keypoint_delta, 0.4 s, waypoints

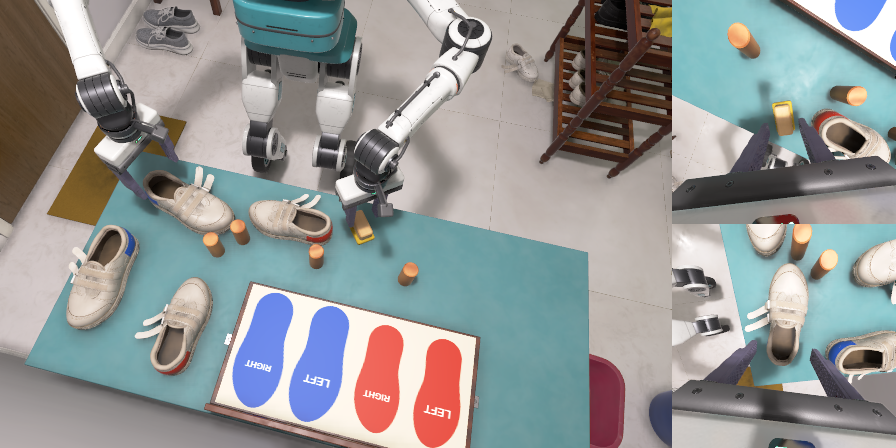R -370 834 487, 0 100 1, -48 1 -88, 99. L 91 877 414, 0 100 0, -92 0 -39, 54. Base. Camera 961, 3 91 41, 100 -3 0

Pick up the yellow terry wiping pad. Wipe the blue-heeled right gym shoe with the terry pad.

R501556501500500501500500500 L500547501
